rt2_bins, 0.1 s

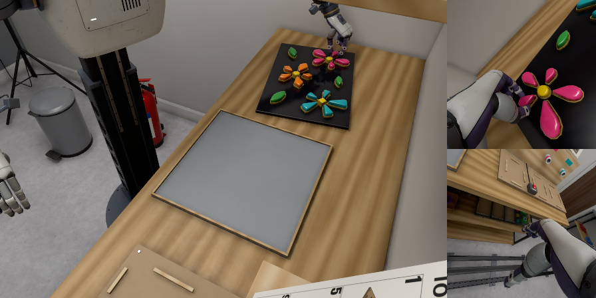R 190 -370 85, 0 0 -100, 100 0 0, 96, tips 15 -12 123, 21 106 124, 4 106 125, -13 107 122, -28 104 102. L 195 796 35, 1 -3 -100, -97 -24 0, 8, tips 16 -32 124, 16 -64 125, 7 -45 63, -10 -43 56, -22 -42 51. Base. Camera 876 -247 724, -56 40 -73, 60 80 -2

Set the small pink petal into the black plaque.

0 128 128 128 128 128 128 0 128 128 128 128 128 128 128 128 128 128 128 128 128 128 128 127 129 127 128 128 128 255 127 127 128 128 128 128 128 128 128 128 128 128 128 128 128 128 128 128
